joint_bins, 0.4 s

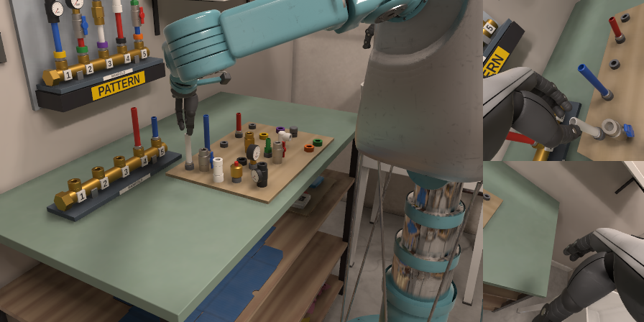R joints 17 39 3 144 39 -110 31, 378 -293 261, 0 0 -100, 100 0 0, 96, tips 15 -12 123, 21 106 124, 4 106 125. L joints 59 66 -74 100 60 -40 21, 503 329 126, 0 0 -100, -94 34 0, 24, tips 15 -27 124, 21 -66 125, 4 -66 125. Torso joints 375. Base. Camera -410 901 529, 70 -57 -42, -64 -77 -1

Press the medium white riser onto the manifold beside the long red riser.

128 128 128 128 128 128 128 255 128 128 128 128 128 128 128 128 128 109 112 124 102 114 152 128 64 128 128 128 128 128 128 128 128 128 128 128 128 128
